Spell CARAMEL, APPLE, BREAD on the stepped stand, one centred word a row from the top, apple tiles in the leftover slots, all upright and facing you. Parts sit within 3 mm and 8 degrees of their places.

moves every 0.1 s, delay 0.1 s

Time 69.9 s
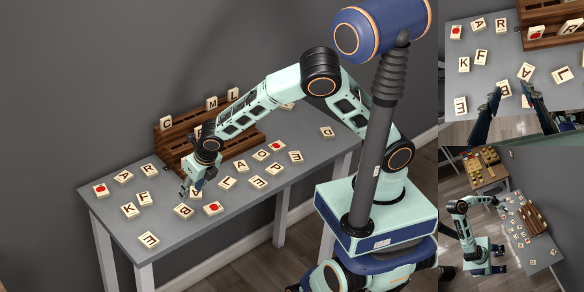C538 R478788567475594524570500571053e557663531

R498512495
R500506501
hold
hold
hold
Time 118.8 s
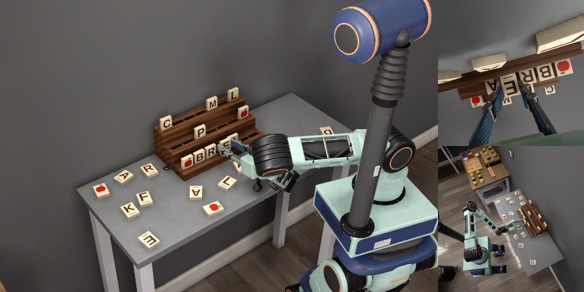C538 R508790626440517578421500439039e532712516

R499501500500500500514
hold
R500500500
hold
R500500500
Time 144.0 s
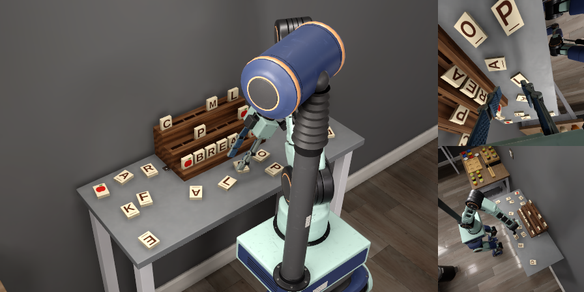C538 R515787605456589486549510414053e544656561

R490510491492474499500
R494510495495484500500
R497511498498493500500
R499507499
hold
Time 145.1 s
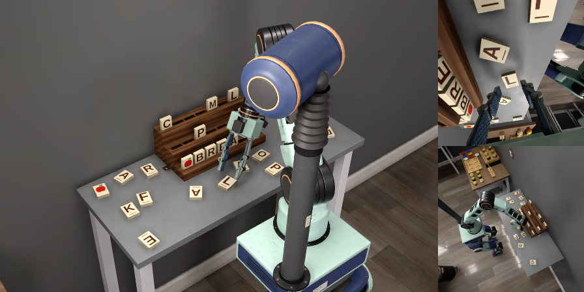C538 R510793600470586460580500440053e536666572

R501512500
R501516500
R500515500
R500512500
R500507500
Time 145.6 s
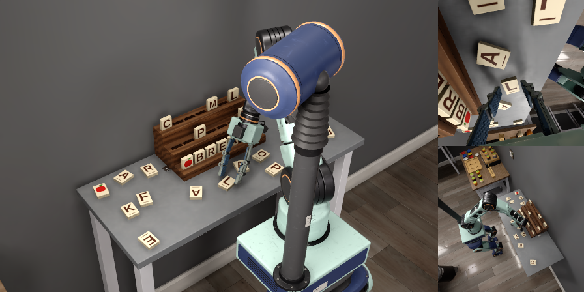C538 R510799600470586459580500440053e536669576

hold
hold
hold
R500500500501500499477
hold
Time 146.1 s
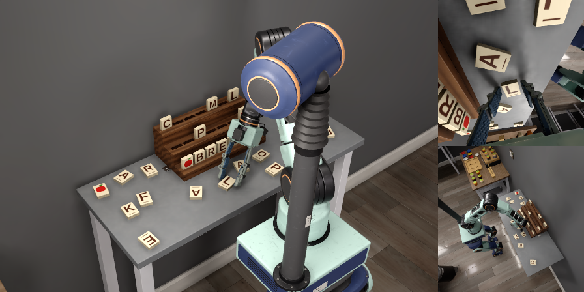C538 R511801600470587460580500440053e535670576

R500500500500500500500
hold
hold
hold
hold
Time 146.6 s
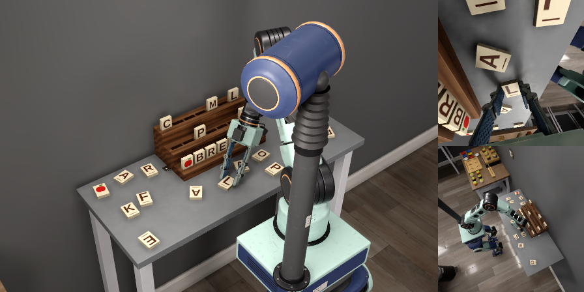C538 R511801600470587460580500440039e535670576

hold
R500494500
R500487501501499500500
R499478504505497497500
R498472509511494493500
R496470515520489489500
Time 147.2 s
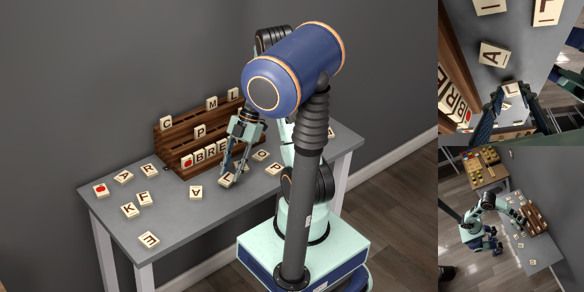C538 R510796601472588463581501441039e535666572

R495474521527484486500
R495475528530481487500
R495475533531479489500
R496476538530478491500
R496478541530477494500
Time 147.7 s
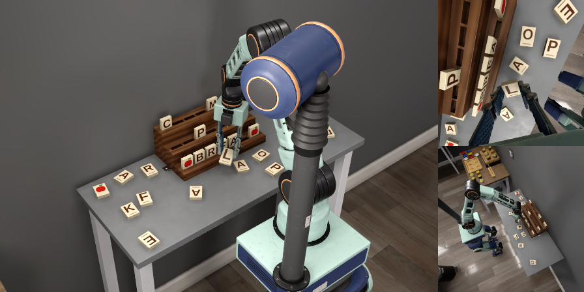C538 R508783612495600499593504465039e530652549

R497481542530475497500
R498483542530474499500
R499486539530473502500
R500491536529473504500
R502496530527474506500e515507527
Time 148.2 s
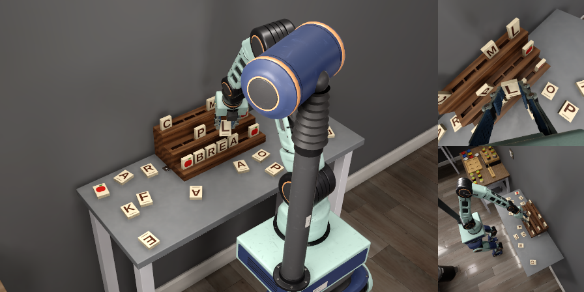C538 R507772633491586550599504512039e532648541

R501501523523475508500e510513536
R500505516519478508500e508519542
R500508511514483508500e506522542
R500511507508490505500e503519532
R499512505504495502500e499515521
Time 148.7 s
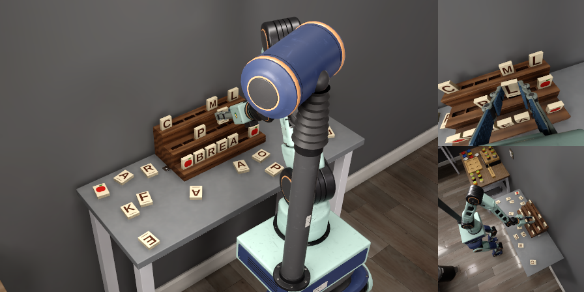C538 R507771646455556570584500555039e538656559

R499507502
hold
R501500500
hold
hold
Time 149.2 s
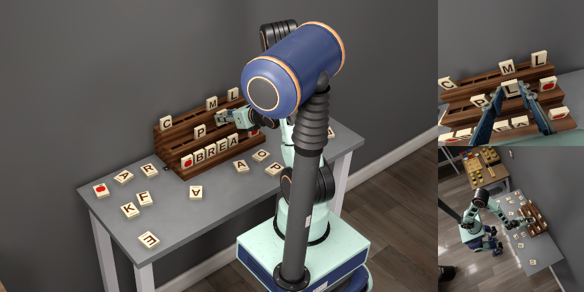C538 R506775648448550569580499561039e537659564

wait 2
R500501500
R501503500500500501500
R501504500
R501504500
R500505500
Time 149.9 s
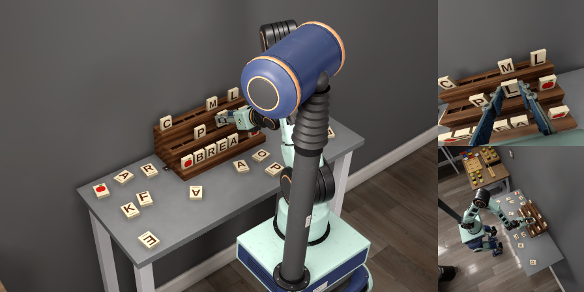C538 R507776648447550569580500561039e537660566

R500506500
R500505500
R500505500
R500505500
R500505500
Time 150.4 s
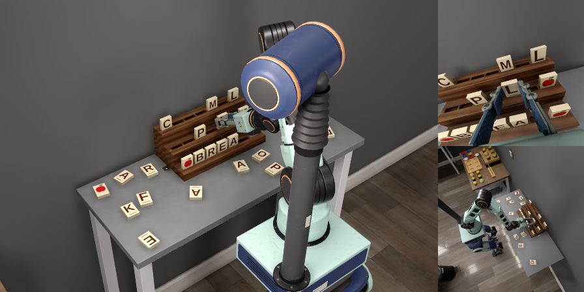C538 R507779648447550569580500561039e537662568

R500505500
R500505501
R500504501
R500502500
hold
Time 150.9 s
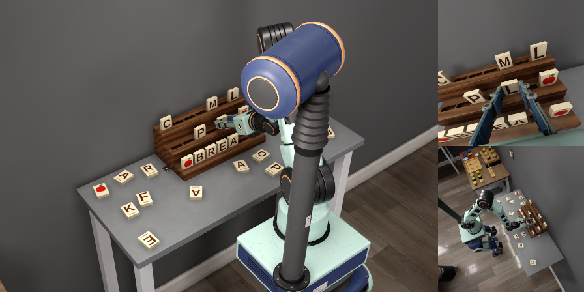C538 R507781648447550569580500561039e536664570

hold
R500501500499500500514
hold
hold
hold
hold
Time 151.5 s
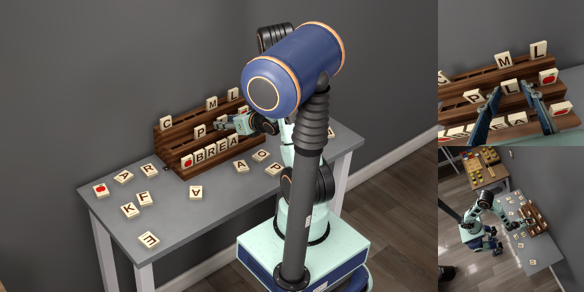C538 R507781648447550569580500561053e536664570

hold
R503497496
R507493491
R515488485499501499500
R524486480497503498500
R538490478492506497500
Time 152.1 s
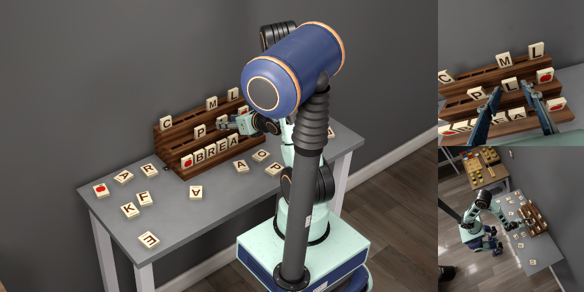C538 R510778645448551569580500560053e538661567

R549497478488509496500
R555505480487510495500
R556510483489510495500
R557514485490510496500
R556516486490510496500
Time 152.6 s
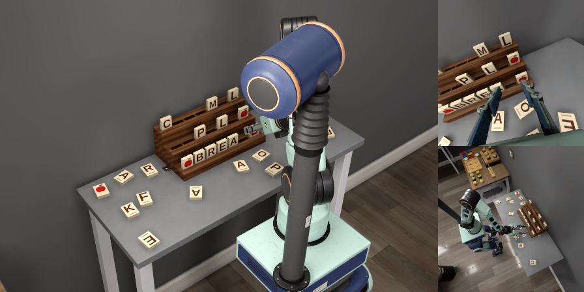C538 R536778633463566565589504546053e548651555

R554518487489511495500
R552520488489512494500
R544521490489513493500
R532520494490512494500
R517517497493508496500
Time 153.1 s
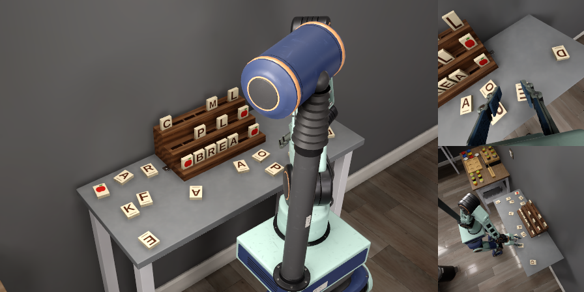C538 R564788626483581556597503526053e554652556

R506514499497504498500
R501507500
R500502500500500499500
hold
hold
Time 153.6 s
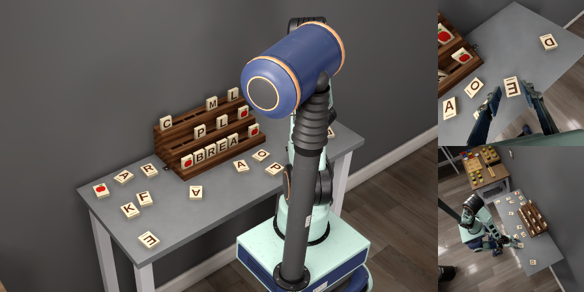C538 R569794626490585552598501518053e553655561

hold
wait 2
R500505500e495504507
R500511500
R500515501
R500514500
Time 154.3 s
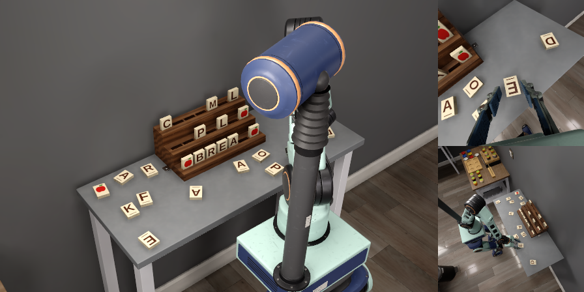C538 R568795626490585552598500519053e552656563

R500510500
R500506500
R500503500
R500501499499500500500
hold
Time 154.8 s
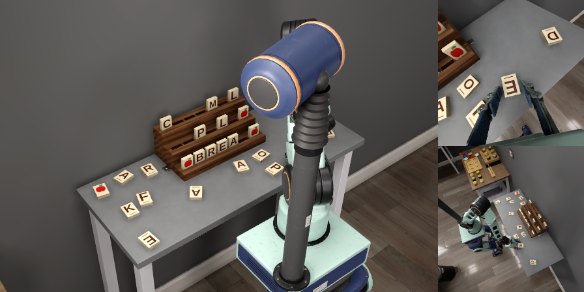C538 R569801626490585552598500518053e550660568

R500500500500500500477
hold
hold
hold
hold
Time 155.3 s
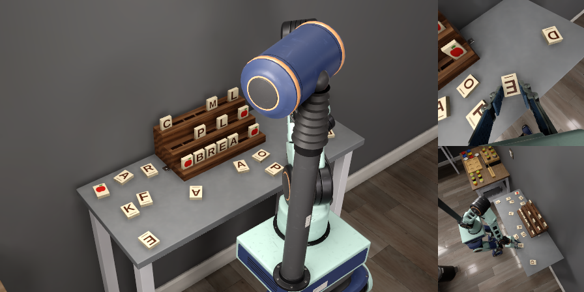C538 R568801626490585552598500519040e550660568

hold
hold
hold
R500494500
R500487501500501499500
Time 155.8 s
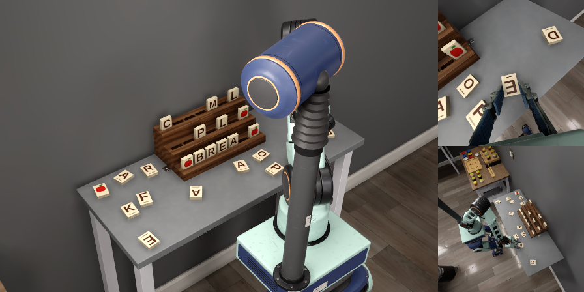C538 R568801626490585552598500518039e550660568

R496480502500507499500
R491477504500515499500
R487478506499524499500
R484481508498531500500
R479483511496537503500
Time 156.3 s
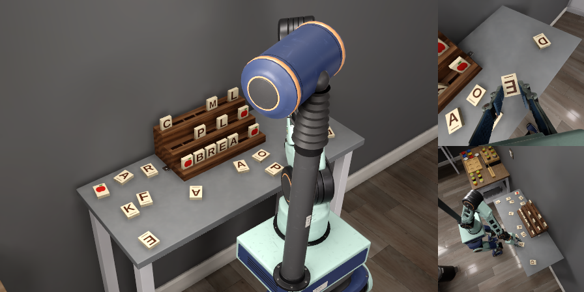C538 R565791627502585552600499497039e545653557

R474482513494541506500
R471481516493541510500
R469481518493541514500
R470482518492538517500
R469482518493536521500e511506516
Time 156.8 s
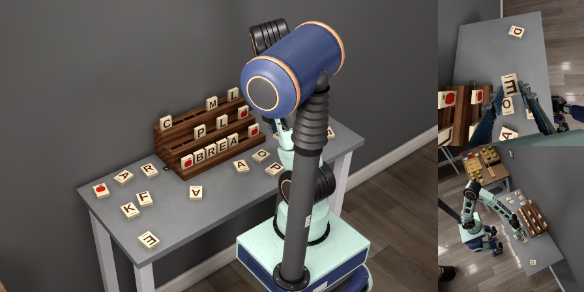C538 R551781635521593532571508430039e530653552

R470483519494535524500
R473485518496533526500
R473487517498532529500
R476489515500531530500
R479491514503530531500
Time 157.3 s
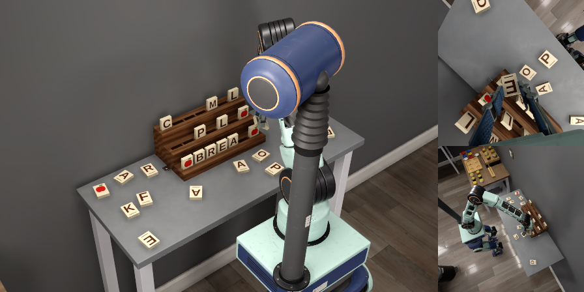C538 R534772644491598516508516402039e537656559

R481494512505529531500
R485497508506526528500
R489499506507524526500
R493501504507521522500
R495503502507518518500
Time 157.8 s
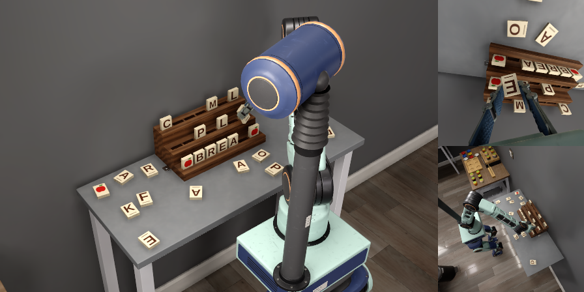C538 R523769650454581537451512414039e550654559

R496504501507516516500
R496505501507516515500
R496507502506514513500
R497508502505512510500
R498509503504508506500
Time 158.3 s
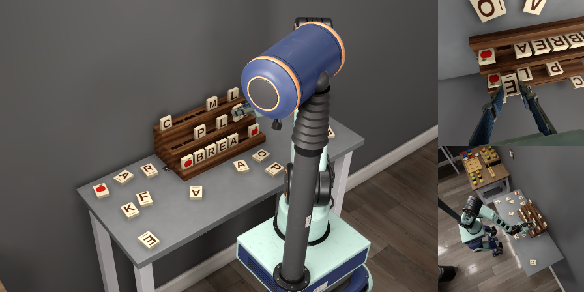C538 R520771651447559561425502434039e556655562

R498510503502504503500
R499507501
hold
hold
R500500500
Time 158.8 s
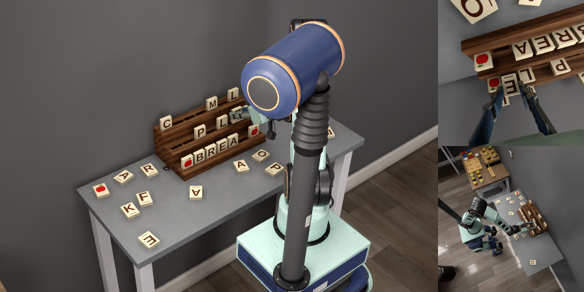C538 R519775652449553567420500440039e555659566

hold
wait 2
R500501500
R499502500501501499500
R498503500
R499505500501500499500
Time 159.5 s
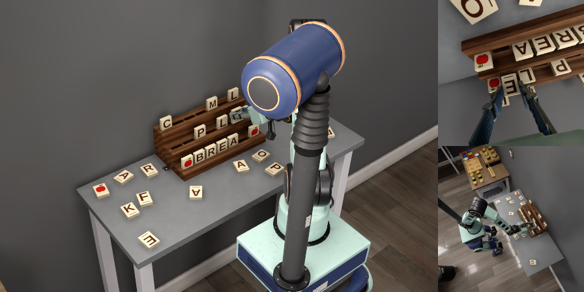C538 R519775652449553568420500440039e554659566

R500506500
R500505500
R500504500
hold
hold
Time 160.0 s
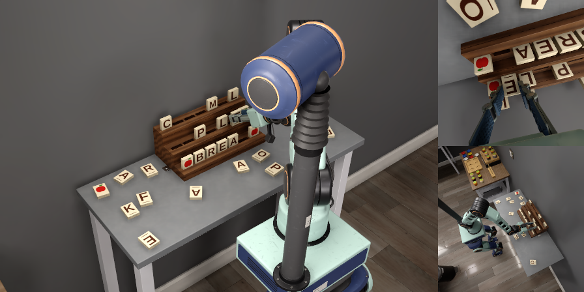C538 R519777652450553568420502440039e553660568

R500502500499500500514
hold
hold
hold
R500499500
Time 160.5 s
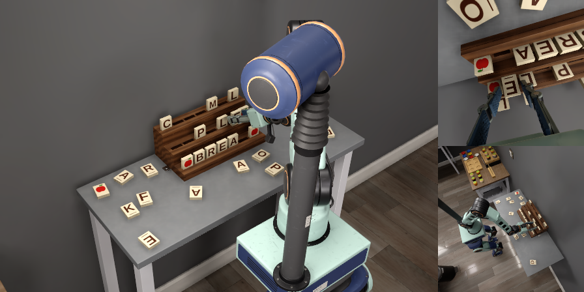C538 R519778652450553568420501440053e553661569

hold
hold
hold
R503497496
R506492492500499499500
R508485489500496493500
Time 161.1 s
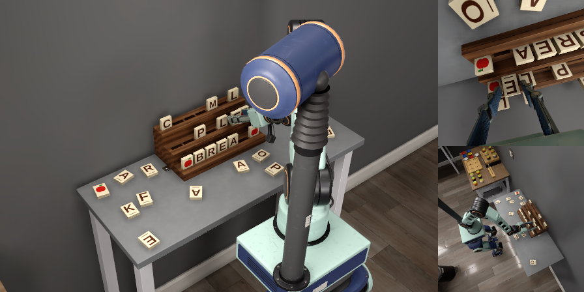C538 R520777651450554568420501440053e554660568

R508483488500492485500
R504484491499486478500
R501488497498483474473
R499491503498484476500
R498492504498485480500
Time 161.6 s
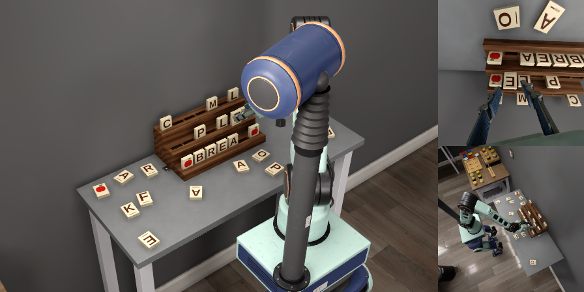C538 R522769647458571557440525424050e553651554

R498494504498486484500
R498495504498486485500
R496495505496483483500
R494496506495480480500
R493496508493474477500
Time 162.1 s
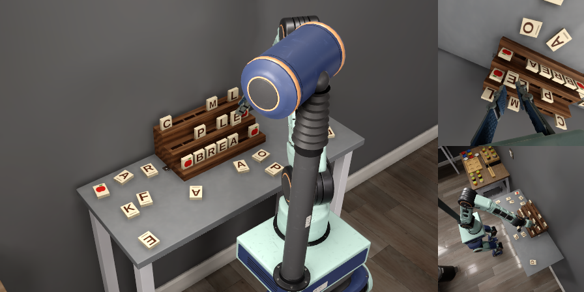C538 R521766649467583544470535411026e547650552

R493496510491469476500
R494499510489467477500
R494501509488467479500
R495503508488469483500
R496505506489475488500
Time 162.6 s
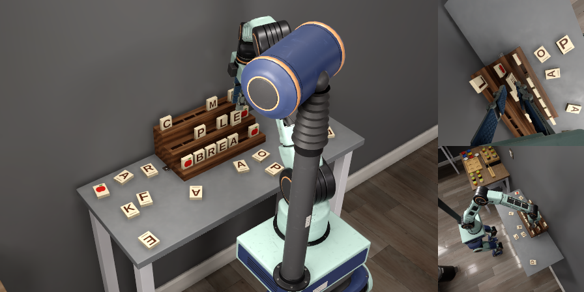C538 R517764655492599512541514410026e533660564

R498507503492484493500
R499507501496491497500
R499505500
R500502500500499500500
hold
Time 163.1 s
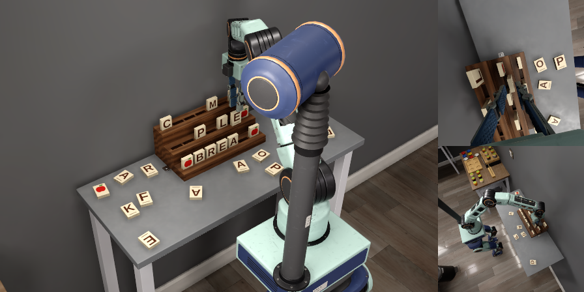C538 R516767656500600500561501420026e529670573

hold
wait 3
R500505500
R500511501
R499514501
R500514500
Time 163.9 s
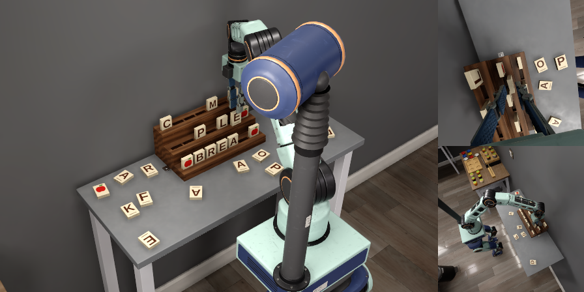C538 R516769656500600501561501420026e529670574

R500510499
R500506500
hold
R500501500
R500500500500500500474
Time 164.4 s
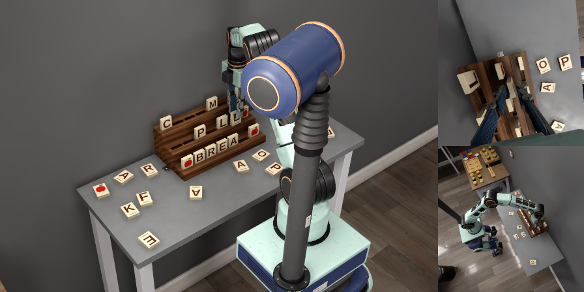C538 R516774656500600501561500420026e528672575

hold
hold
hold
hold
hold
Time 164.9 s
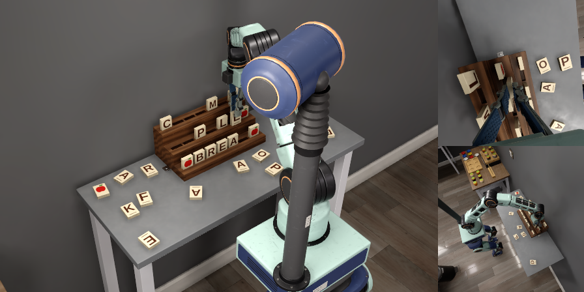C538 R516774656500600500561500420011e528672575

hold
hold
R499496501
R498493503
R495491507
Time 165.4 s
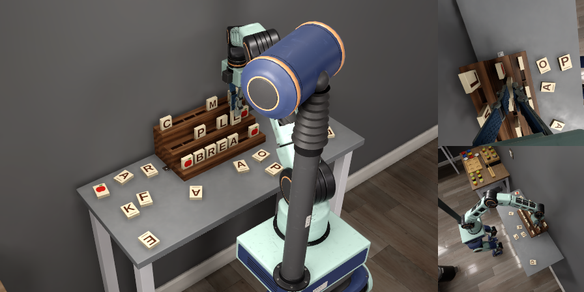C538 R515773656500600500561500420011e528672575

R494493509499501500500
R495496507
R497499504
hold
hold
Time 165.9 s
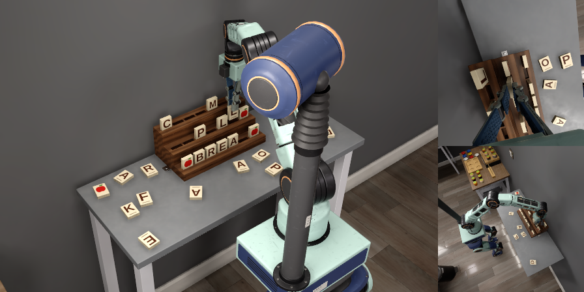C538 R513770660500600500560500420011e527674577

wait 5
R501501500
R501502500
R501503500
R500504500
R500505500501500500500
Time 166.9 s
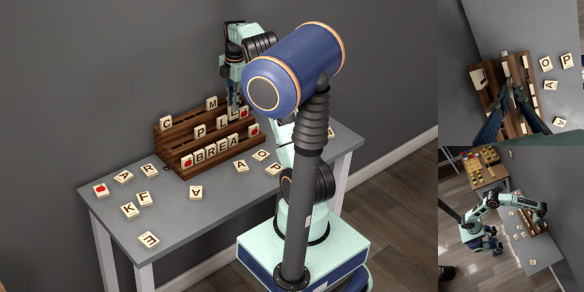C538 R513771660500600500560500420011e527675577

R500505499
R500505499
R500505500
R500505500
R500505500
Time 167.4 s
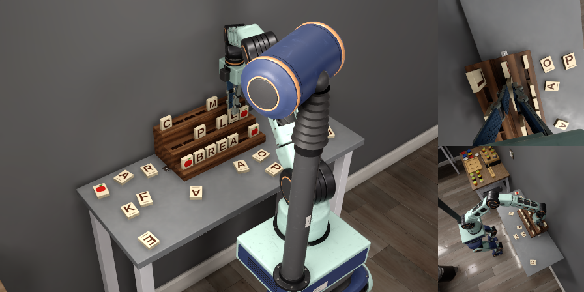C538 R513774659500600501560501420011e527675577

R500505500
R500505500
R500504500
R500505500
R500504500
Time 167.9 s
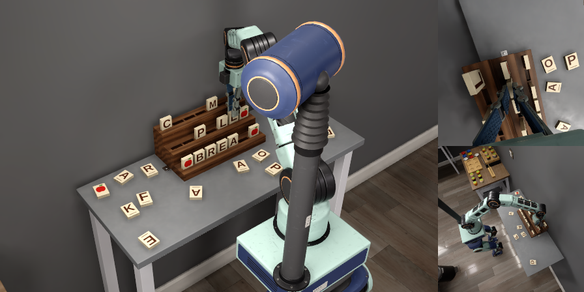C538 R513776659500600501560501420011e527676578

hold
hold
R500500500500500500511
hold
hold
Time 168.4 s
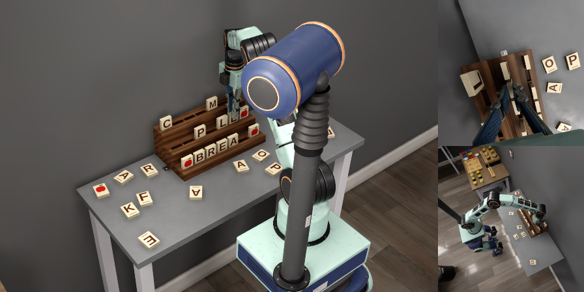C538 R513777659500600501560501420014e527676578

hold
hold
hold
R500495500
R501489499499500501500
R506482494497499503500
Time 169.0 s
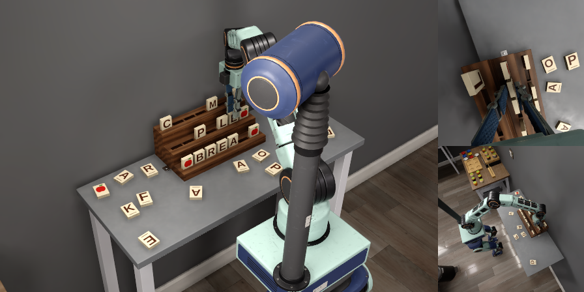C538 R513776659500600500560500420022e527676578

R514481486494498506531
R525490475490497510500
R534502466487497513500
R538512461487497514500
R537516459488497513500
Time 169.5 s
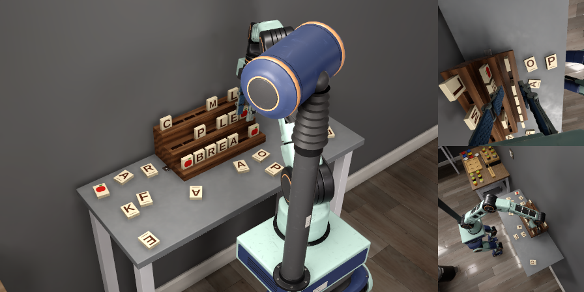C538 R523771649486598487563498422041e538670577

R536518459489497512500
R536521459489497511500
R536523462489497512500
R533525464488497513500
R527525472488498514500
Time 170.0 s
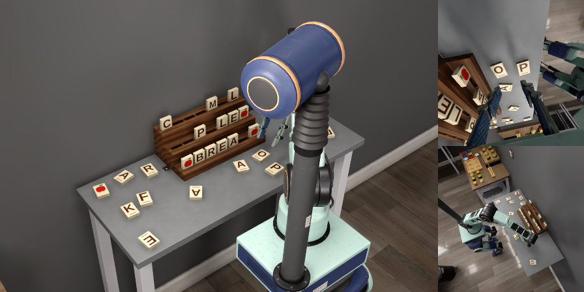C538 R545783626464586465568499427053e555671580

R520524480490498512500
R511519490494498508500
R504513496497499503500
R501507499
hold
